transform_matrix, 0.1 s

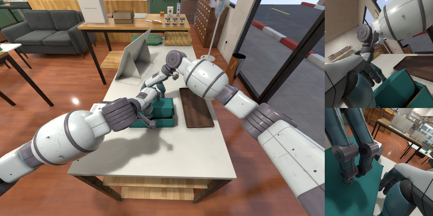R 777 48 862, -8 0 -100, 8 100 0, 67, tips 21 14 153, 30 102 155, 6 102 155. L 652 43 923, 40 -14 -91, -86 30 -42, 68, tips 22 -13 153, 30 -101 155, 6 -102 154. Base. Head 0 47. Camera 221 0 1373, 68 0 -73, 0 -100 0
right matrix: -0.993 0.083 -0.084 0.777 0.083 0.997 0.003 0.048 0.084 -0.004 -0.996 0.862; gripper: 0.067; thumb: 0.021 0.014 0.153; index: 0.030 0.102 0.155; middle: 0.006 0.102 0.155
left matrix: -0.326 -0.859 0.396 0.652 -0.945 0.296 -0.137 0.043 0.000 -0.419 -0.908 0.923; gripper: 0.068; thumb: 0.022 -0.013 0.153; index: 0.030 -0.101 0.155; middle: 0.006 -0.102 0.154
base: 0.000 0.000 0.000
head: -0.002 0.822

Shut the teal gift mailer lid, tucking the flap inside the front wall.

right matrix: -0.993 0.084 -0.084 0.777 0.084 0.996 0.003 0.048 0.084 -0.004 -0.996 0.861; gripper: 0.066; thumb: 0.024 0.015 0.153; index: 0.030 0.101 0.155; middle: 0.006 0.102 0.154
left matrix: -0.327 -0.866 0.379 0.651 -0.945 0.300 -0.130 0.043 -0.001 -0.401 -0.916 0.913; gripper: 0.053; thumb: 0.021 -0.018 0.153
head: -0.004 0.821
